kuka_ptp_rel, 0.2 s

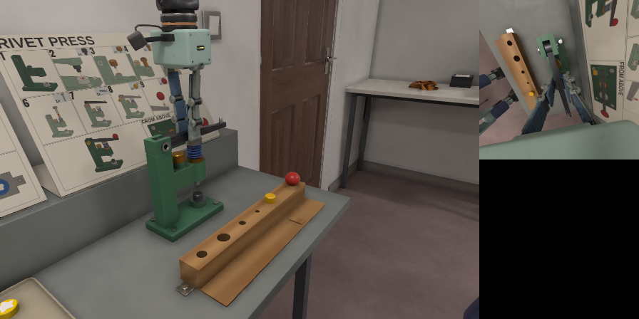R joints -35 59 -50 68 -137 -71 79, 643 101 198, 0 0 -100, 100 -6 0, 22. Torso joints 424. Base. Camera 222 540 375, 52 -77 -38, -83 -55 -1

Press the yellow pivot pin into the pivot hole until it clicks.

; hold
